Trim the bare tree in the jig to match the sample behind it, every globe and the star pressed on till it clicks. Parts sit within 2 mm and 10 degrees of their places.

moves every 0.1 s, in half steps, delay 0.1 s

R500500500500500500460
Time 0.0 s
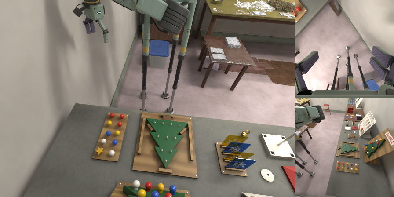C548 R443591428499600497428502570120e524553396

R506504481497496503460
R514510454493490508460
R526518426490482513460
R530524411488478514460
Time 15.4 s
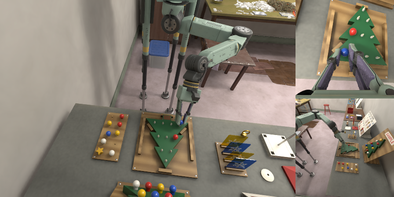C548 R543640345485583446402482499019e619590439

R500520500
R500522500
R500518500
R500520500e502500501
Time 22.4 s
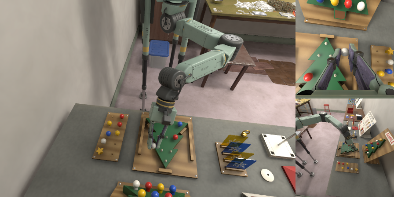C548 R515633314481583447402482506019e594585407

R566520501
R549522501
R525516502
hold
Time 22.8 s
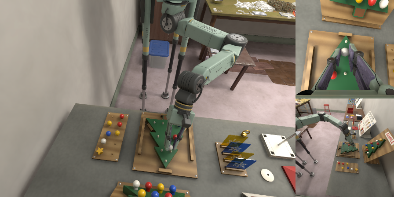C548 R529637315481583447402481507019e602588414

hold
hold
R501508498
R502518496
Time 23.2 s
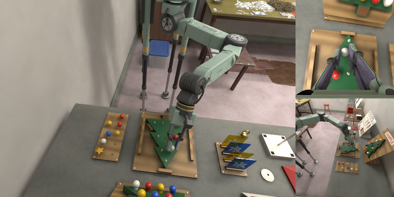C548 R531638315481583447402482507019e602589415

R501522498
R500522500
R499520502
R500520500
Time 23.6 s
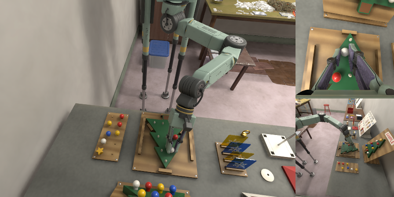C548 R531642314481583447402482506019e602591415

R500518500
R500520500
R500522500
R500520500
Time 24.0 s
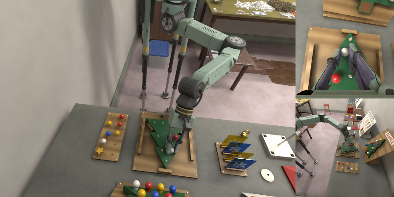C548 R531643315481582446402481507019e602592415

R500510500
R500502500
R500500500
hold
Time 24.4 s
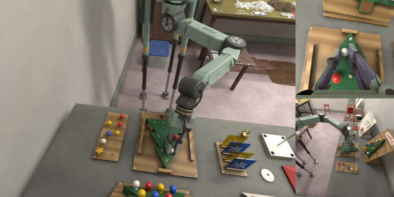C548 R531643315481583447402482507019e602592415

hold
R500500500500500500510
R500500500500500500508
hold
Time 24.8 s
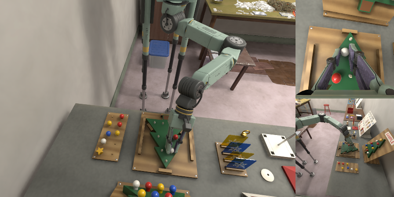C548 R531643315481583447402482507023e602591415

hold
R500488500
R500468500
R477456499501504498500
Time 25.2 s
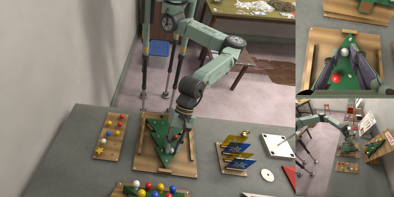C548 R531641315481583447402482507027e602591415

R438458498500508496500
R406470498500512494500
R392480499499514493500
R391486497499516491500
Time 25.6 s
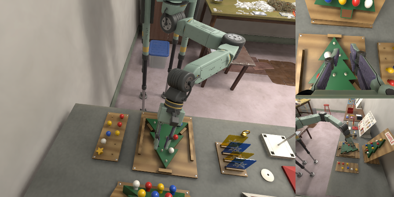C548 R516633314480584449402485513027e596586409

R393492497499516491500
R392500499499516493500
R390504498499516493500
R391508497499516491500
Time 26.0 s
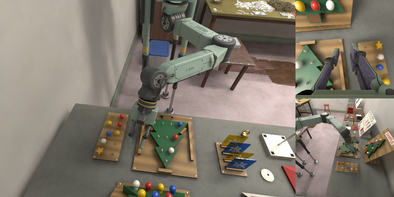C548 R493632314480584450404491525028e581583399

R393512497499516491500
R395518498499516493500
R404526497499514493500
R420530500498512495500
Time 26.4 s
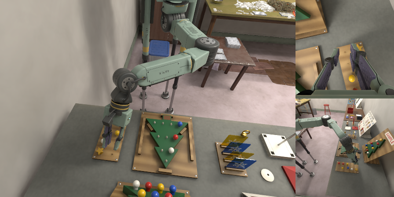C548 R470635313479586453407497536027e562582391

R446528500497506497500
R475520498498502499500
R492510499
hold
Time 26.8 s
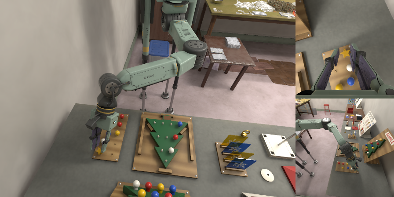C548 R460641313480586453408500540027e550585389

hold
R500500500500500500510
hold
hold
hold
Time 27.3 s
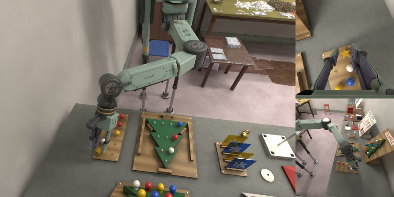C548 R460641313479586453408500540035e550585389

R500502500
R500512500
R497524501
R498528499
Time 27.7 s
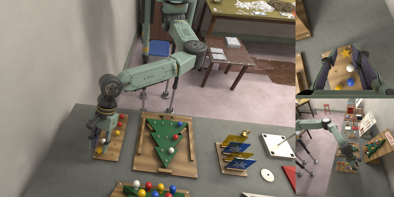C548 R460642313479586453408500540038e550586389

R500526500
R502520501
R500516500
hold
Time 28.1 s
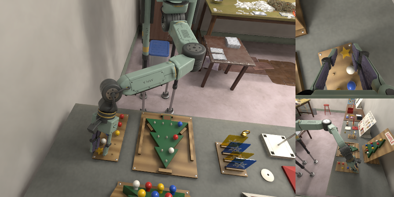C548 R460647313479586453408500540037e550588389

hold
hold
R500500500500500500462
hold
hold
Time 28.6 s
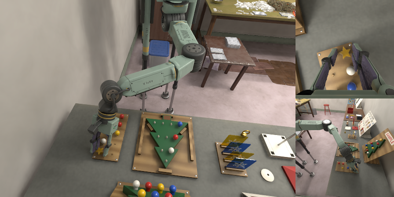C548 R460648313479586453408500540037e550589389

hold
hold
hold
R500496500
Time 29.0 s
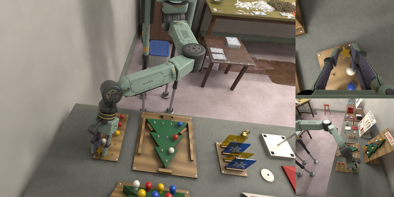C548 R460648313479586453408500540029e550589389

R500480500
R506462500
R534450497
R567448490
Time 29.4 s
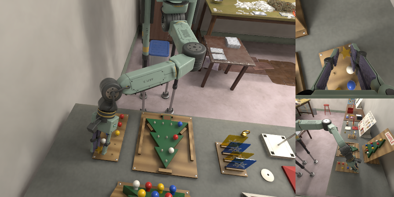C548 R460644313479586453408500540029e550587389

R590456487
R596470487
R600478487
R602486488
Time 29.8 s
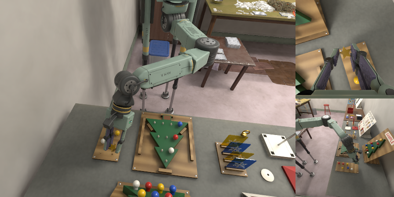C548 R477635311479586453408500540029e564582392

R603492486
R603496486
R603502486
R602506488
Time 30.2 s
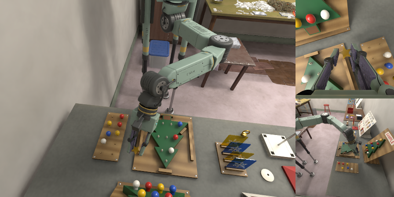C548 R499633308479586453408500540029e579582398

R599512486
R587516488
R567518490
R543518494
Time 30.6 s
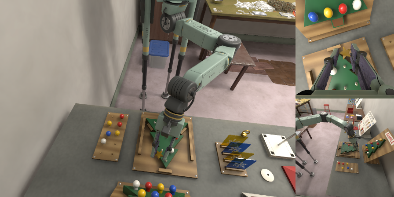C548 R520635305479586453408500540029e590585404

R518510499
R506504500
R500500500
hold
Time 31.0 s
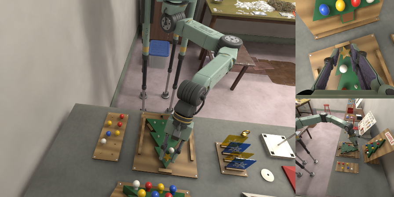C548 R526637305479586453408500540029e592586406

hold
R498508499
R498516499
R498522499
R498522499
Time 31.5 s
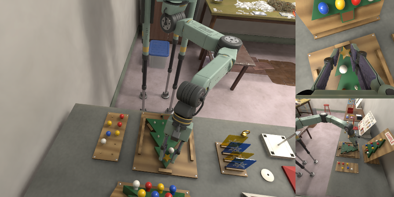C548 R525639304479586453408500540029e592587406

R500520500
R500520500
R502518501
R502520501
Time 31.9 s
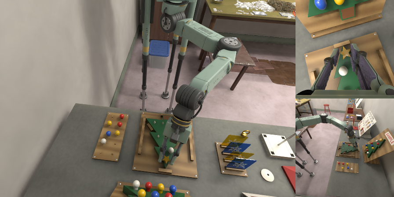C548 R525642304479585452408500540029e592589406

hold
hold
R500510500
R500504500
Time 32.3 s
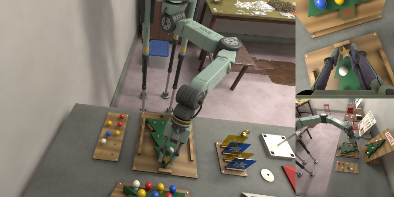C548 R525642304479585452408500540029e592589406

R500502500
hold
hold
R500502500500500500510
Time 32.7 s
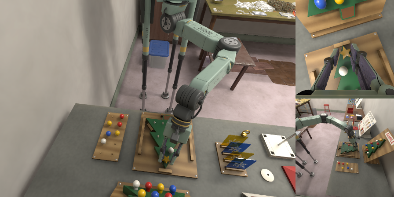C548 R525642304479586453408500540029e592589406

R500502500500500500509
hold
hold
R500490500
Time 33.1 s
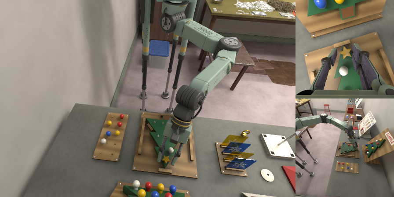C548 R525642304479586453408500540038e592589406

R500472500
R485462511500498500500
R455464531501494503500
R429472547500492504500
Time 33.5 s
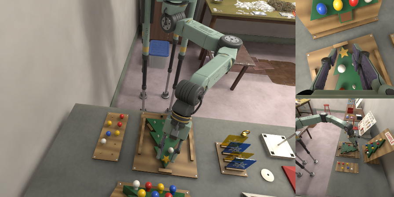C548 R523637306479586453408499539038e592586406

R419480556500490506500
R418488557501490507500
R416494557501490507500
R417498555501490507500
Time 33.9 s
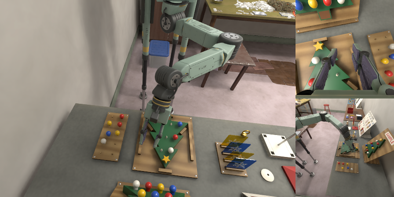C548 R506633318479585451405495532038e590583404

R418502557501490507500
R416504558501490509500
R419506556501490507500
R416512557503490508500
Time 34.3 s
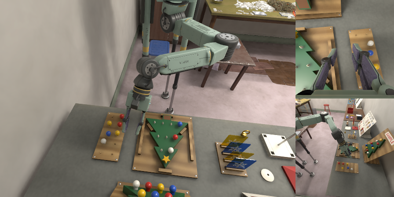C548 R488633330478584450404489524038e584582401

R416516557503488508500
R419522556501490507500
R428526549500490506500
R440528540500492506500
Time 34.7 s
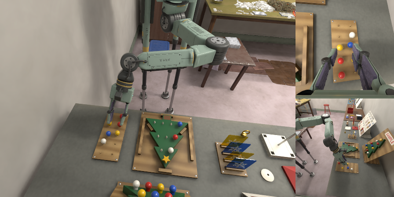C548 R471637342478583449403484517038e574583395

R461524527
R479516515
R493508508502500501500
hold
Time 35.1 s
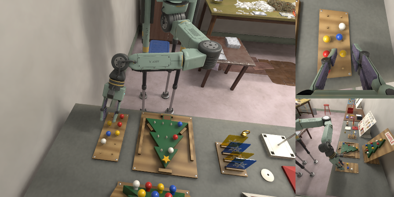C548 R463641347477583448403482514038e566587392

hold
hold
R500512500500500500490
R500522500
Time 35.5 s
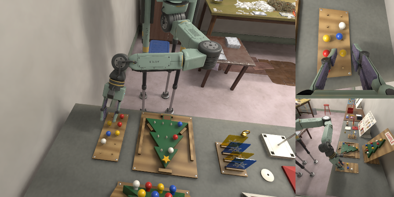C548 R463641348477583449403482514038e566587392

R498528499
R498526499
R500520500
R502514501
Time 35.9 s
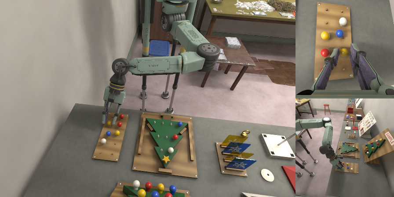C548 R463647348477583449403482513028e566590392

hold
R500502500
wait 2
R500500500500500500472
hold
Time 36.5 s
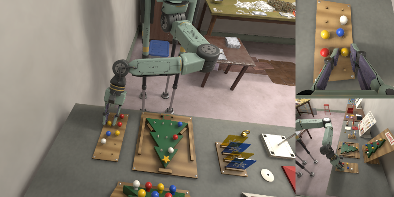C548 R463648347477583449403482514028e566591392

hold
hold
hold
hold
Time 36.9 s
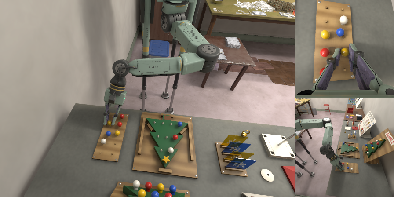C548 R463648347477583449403482514020e566591392

R500498500
R500482500
R504464500500498500500
R529452499500488500500
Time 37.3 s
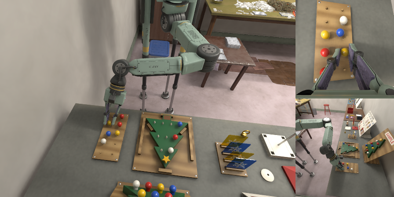C548 R463647347477583449403482514019e566590392

R556450499500478500500
R578456499500470500500e544464518
R587466499500466500500e546470521
R591476500501464498500
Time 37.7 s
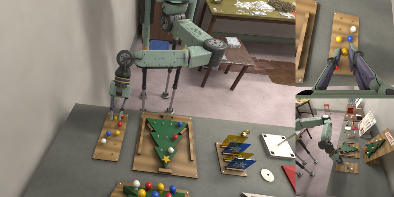C548 R473637347484583446402481500019e572584395

R591482498501464498500
R591490498501464498500
R596494498501464498500
R595498500501464498500
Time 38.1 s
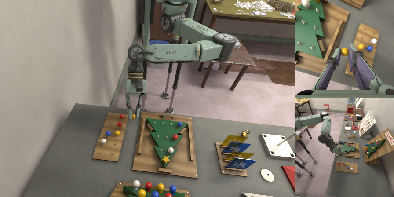C548 R493633347499583444405481474019e582581400

R593500499500462500500
R594504497500462500500
R594510497501464498500
R587516499501466498500
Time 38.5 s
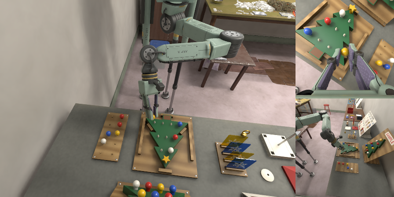C548 R513633347514583445416481450019e592581406

R581518498500468500500
R559518498500478500500
R537516500500490500500
R517510500501496498500
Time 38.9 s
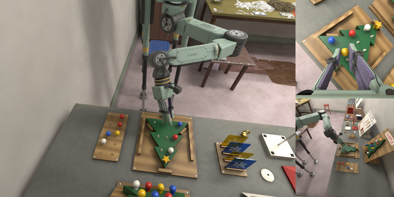C548 R530636346525583450428481433019e598582411

R504504500
hold
R500500500
R500502500
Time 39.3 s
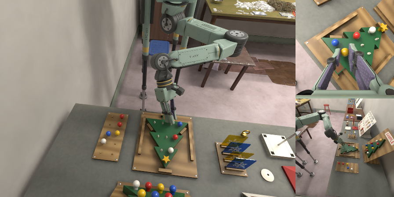C548 R532638346527583451430482431019e599583412

R500508500
R500516500
R500520500
R500522500
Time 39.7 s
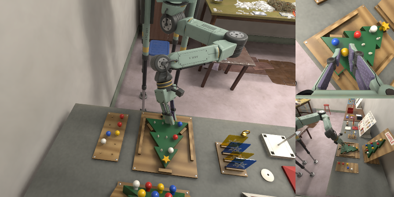C548 R532640346527583451429482431019e599584412

R500522500
R500520500
R499520502
hold
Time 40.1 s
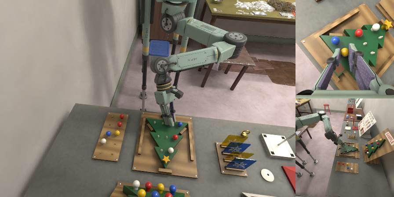C548 R532642346527582449429481432019e599586412

R500520500
R500518500
R500512500
R500504500
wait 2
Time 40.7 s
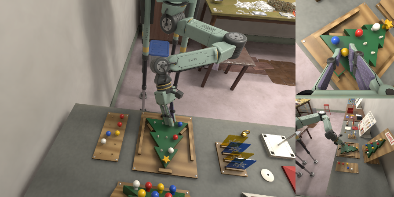C548 R532642346527582450429482432019e599586412

R500500500500500500500
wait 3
R500500500500500500510
R500500500500500500508
hold
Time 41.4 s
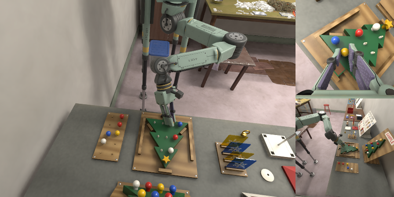C548 R532642346527582450430481432020e599586412

hold
hold
R497486501
R493466501502502501500
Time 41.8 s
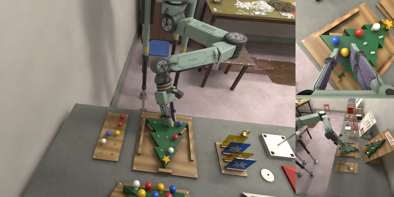C548 R532642346527582450430481432028e599586412

R465458507504508502500
R430462513505516504500
R404472517506524507500
R399484519506526507500
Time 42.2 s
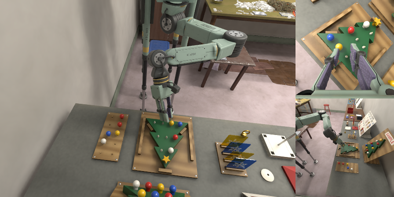C548 R524635348522584450426482436028e596582409

R397494520506526507500
R397500519508526507500
R395506520507528509500
R400512518505526509500
